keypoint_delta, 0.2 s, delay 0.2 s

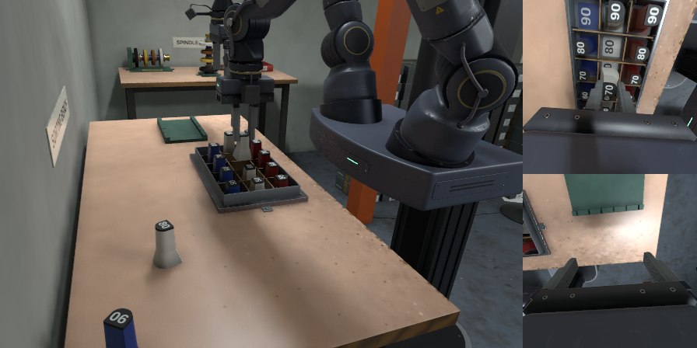R -105 181 1138, 0 100 0, -35 0 94, 110. L -26 261 786, 0 100 0, 94 0 35, 23. Base. Camera 364, 2 41 91, 100 -5 0

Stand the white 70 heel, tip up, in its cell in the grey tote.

R500500500 L500509502480499492522499508 B500500500
